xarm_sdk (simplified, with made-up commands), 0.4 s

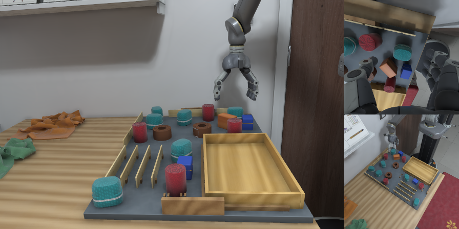R 503 -184 136, 2 1 -100, -96 -28 -2, 124, tips 0 -77 177, 30 71 178, 0 71 178, -30 71 178. Camera 504 932 423, 23 -92 -31, -97 -22 -6
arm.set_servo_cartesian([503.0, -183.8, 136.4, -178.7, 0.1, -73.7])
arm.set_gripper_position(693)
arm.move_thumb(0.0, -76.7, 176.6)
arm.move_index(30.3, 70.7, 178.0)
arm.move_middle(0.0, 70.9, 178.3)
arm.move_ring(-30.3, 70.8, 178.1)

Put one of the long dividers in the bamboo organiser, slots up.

arm.set_servo_cartesian([510.7, -186.8, 136.9, -180.1, -0.9, -57.7])
arm.set_gripper_position(547)
arm.move_thumb(0.0, -65.1, 175.9)
arm.move_index(30.3, 51.3, 178.1)
arm.move_middle(0.0, 53.1, 178.3)
arm.move_ring(-30.3, 52.0, 178.2)
